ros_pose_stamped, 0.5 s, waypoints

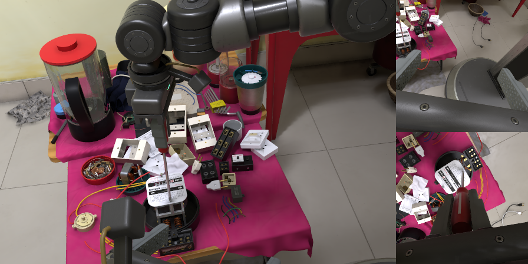R 429 -304 283, 0 0 -100, 23 97 0, 20. L 369 45 428, -45 -74 -49, -87 50 5, 110. Camera 371 296 808, -1 -75 -66, -99 8 -9
right_pose: {position: {x: 0.4288, y: -0.3041, z: 0.2834}, orientation: {x: 0.114, y: 0.993, z: 0.001, w: 0.001}}
right_gripper: {position: 0.0203}
left_pose: {position: {x: 0.3687, y: 0.0455, z: 0.4281}, orientation: {x: 0.444, y: -0.741, z: 0.233, w: 0.446}}
left_gripper: {position: 0.1100}

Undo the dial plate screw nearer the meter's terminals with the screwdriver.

right_pose: {position: {x: 0.4320, y: -0.3116, z: 0.2834}, orientation: {x: -0.434, y: 0.901, z: 0.000, w: 0.001}}
right_gripper: {position: 0.0000}
left_pose: {position: {x: 0.3688, y: 0.0454, z: 0.4279}, orientation: {x: 0.444, y: -0.741, z: 0.233, w: 0.446}}
